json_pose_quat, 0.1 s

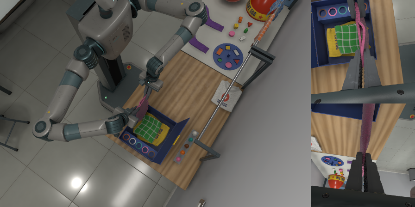R 443 -305 377, 0 64 -77, -100 1 0, 5. L 445 -213 371, 0 -36 -93, -100 0 0, 5. Base. Camera 709 -545 1586, -15 26 -95, 84 55 1
{"right": {"position": [0.443, -0.305, 0.377], "rotation": [0.239, -0.663, 0.668, 0.239], "gripper": 0.005}, "left": {"position": [0.445, -0.213, 0.371], "rotation": [0.128, 0.695, -0.696, 0.130], "gripper": 0.005}, "base": [0.000, 0.000, 0.000]}

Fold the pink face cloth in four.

{"right": {"position": [0.433, -0.345, 0.374], "rotation": [0.234, -0.665, 0.670, 0.234], "gripper": 0.000}, "left": {"position": [0.435, -0.251, 0.369], "rotation": [0.129, 0.695, -0.696, 0.131], "gripper": 0.000}}
